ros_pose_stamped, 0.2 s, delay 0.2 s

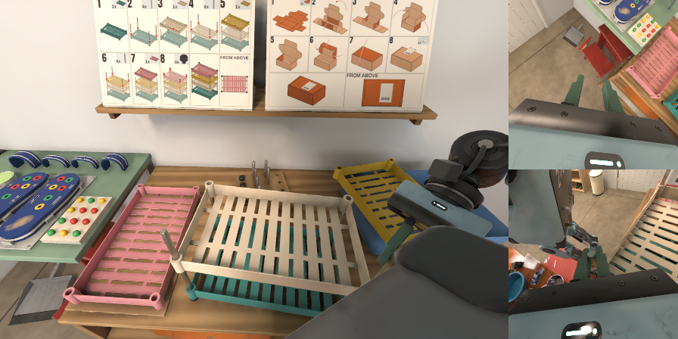R 204 -298 311, -15 80 -58, 99 17 -1, 11. L 368 494 334, 61 4 -79, 8 -100 0, 35. Base. Head -27 40. Camera 160 -38 630, 68 -35 -64, -45 -89 0
right_pose: {position: {x: 0.2040, y: -0.2977, z: 0.3106}, orientation: {x: -0.574, y: -0.677, z: -0.292, w: 0.356}}
right_gripper: {position: 0.0108}
left_pose: {position: {x: 0.3678, y: 0.4936, z: 0.3338}, orientation: {x: -0.947, y: -0.037, z: -0.320, w: 0.011}}
left_gripper: {position: 0.0351}
base: {forward: 0.0000, left: 0.0000, turn_left: 0.000}
head: {pan: -0.471, tilt: 0.699}

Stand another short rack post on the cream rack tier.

right_pose: {position: {x: 0.2039, y: -0.2976, z: 0.2936}, orientation: {x: -0.577, y: -0.674, z: -0.294, w: 0.355}}
right_gripper: {position: 0.0000}
left_pose: {position: {x: 0.3678, y: 0.4937, z: 0.3337}, orientation: {x: -0.947, y: -0.037, z: -0.320, w: 0.011}}
base: {forward: 0.0000, left: 0.0001, turn_left: 0.000}
head: {pan: -0.469, tilt: 0.701}
